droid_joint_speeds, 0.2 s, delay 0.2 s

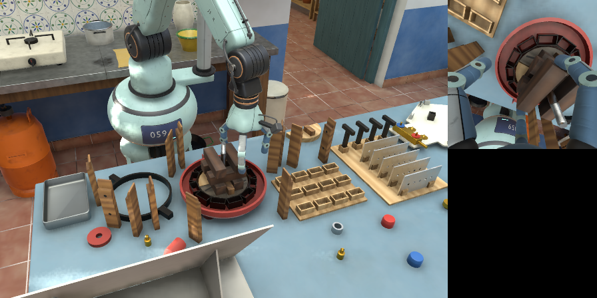R joints -17 23 105 -3 45 109, 449 140 124, 0 0 -100, 0 -100 0, 107, tips 0 -60 148, 56 29 147, -55 28 146. Torso joints 280. Base. Camera 1129 -180 687, -75 29 -59, 36 93 1

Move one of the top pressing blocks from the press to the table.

[-0.01, -0.05, -0.01, 0.00, 0.06, 0.00, 0.37, 0.000, 0.000, 0.000, 0.000, 0.000, 0.000, 0.000, 0.000, 0.000, 0.000, 0.000, 0.000, 0.00]
